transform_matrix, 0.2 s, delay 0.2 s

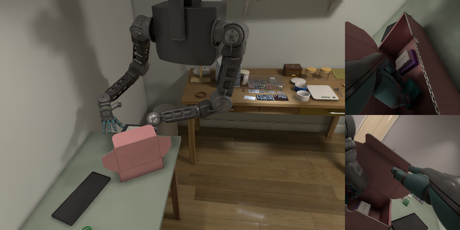R 401 -259 163, 40 41 -82, 57 59 57, 48, tips 69 88 87, 34 144 96, 6 157 98, -23 148 93. L 381 -79 31, 15 32 -93, -91 42 -1, 9, tips 16 -30 124, 15 -63 126, 6 -44 74, -10 -40 66. Base. Camera 1095 532 925, -71 -43 -55, -47 88 -7
right matrix: -0.714 0.575 0.400 0.401 0.700 0.588 0.405 -0.259 -0.002 0.569 -0.822 0.163; gripper: 0.048; thumb: 0.069 0.088 0.087; index: 0.034 0.144 0.096; middle: 0.006 0.157 0.098; ring: -0.023 0.148 0.093
left matrix: -0.387 -0.909 0.154 0.381 -0.850 0.416 0.322 -0.079 -0.357 -0.007 -0.934 0.031; gripper: 0.009; thumb: 0.016 -0.030 0.124; index: 0.015 -0.063 0.126; middle: 0.006 -0.044 0.074; ring: -0.010 -0.040 0.066
base: 0.000 0.000 0.000

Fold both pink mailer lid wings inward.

right matrix: -0.714 0.576 0.399 0.400 0.700 0.588 0.405 -0.259 -0.001 0.569 -0.823 0.162; gripper: 0.061; thumb: 0.072 0.056 0.106; index: 0.029 0.133 0.108; middle: 0.006 0.144 0.110; ring: -0.020 0.123 0.110
left matrix: -0.388 -0.910 0.148 0.378 -0.850 0.415 0.325 -0.077 -0.357 0.000 -0.934 0.026; gripper: 0.012; thumb: 0.018 -0.027 0.125; index: 0.015 -0.064 0.125; middle: 0.006 -0.044 0.075; ring: -0.010 -0.040 0.067
